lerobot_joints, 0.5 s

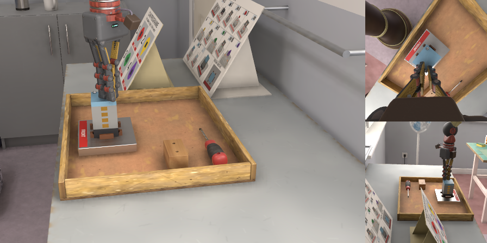R joints -19 19 41 95 0 25 -121, 509 170 136, 0 0 -100, 65 76 0, 8. Torso joints 352. Base. Camera 616 -842 494, 5 92 -40, 100 -5 0
{"j1.pos": -19.4, "j2.pos": 19.0, "j3.pos": 40.9, "j4.pos": 94.6, "j5.pos": 0.3, "j6.pos": 25.3, "j7.pos": -120.5, "grip.pos": 6, "t1.pos": 352.3, "forward.pos": 0.0, "left.pos": 0.0, "turn_left.pos": 0.0}

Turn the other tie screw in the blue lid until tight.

{"j1.pos": -19.3, "j2.pos": 19.8, "j3.pos": 40.4, "j4.pos": 93.7, "j5.pos": 0.4, "j6.pos": 25.9, "j7.pos": -51.5, "grip.pos": 0, "t1.pos": 352.3, "forward.pos": 0.1, "left.pos": 0.2, "turn_left.pos": 0.0}
